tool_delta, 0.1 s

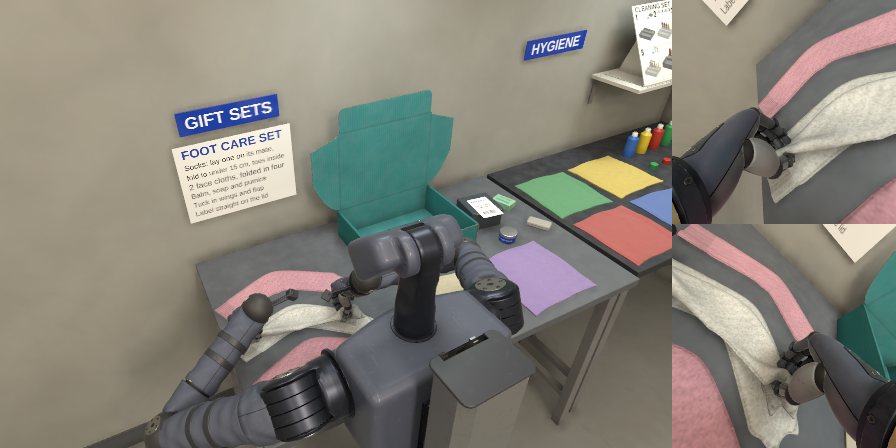R -16 988 961, 0 100 0, -47 0 88, 20, tips 15 29 125, 21 64 125, 4 64 125, -12 64 122, -28 66 109. L -255 987 876, 0 100 0, 56 0 -83, 15, tips 16 -34 124, 21 -63 125, 4 -64 125, -13 -64 122, -28 -66 109. Base. Camera 1809, -2 58 81, 100 3 0

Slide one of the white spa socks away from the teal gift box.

R500498501500499501506t500497500i500504500m500504500r500504500l500504500 L500500500499500499514t500508501i500497500m500496500r500496500l501495500 B500500500
